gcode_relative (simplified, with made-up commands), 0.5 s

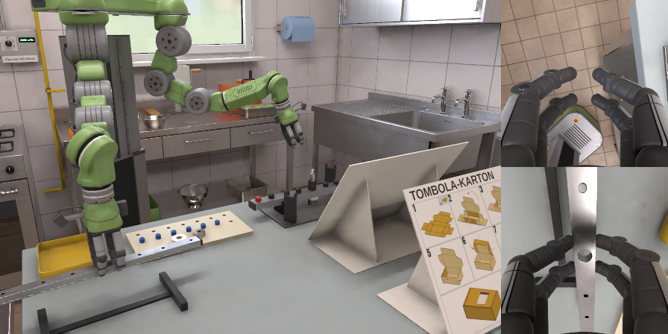R 495 -555 90, 1 0 -100, -89 47 -1, 19, tips 18 -17 146, 18 18 146, -18 18 146, -18 -17 146. L 499 406 140, 24 24 -94, 71 -70 0, 17, tips 18 16 146, 18 -17 147, -18 -16 147, -18 17 147. Base. Camera 1153 -1068 554, -48 82 -31, 86 50 -1

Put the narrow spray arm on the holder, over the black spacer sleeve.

T1 G91 G1 X7.5 Y102.3 Z51.3 A0.1 B0.1 C12.3 S4.3
T2 G91 G1 X-0.1 Y0.5 Z-0.1 A0.0 B0.0 C0.0 S16.9
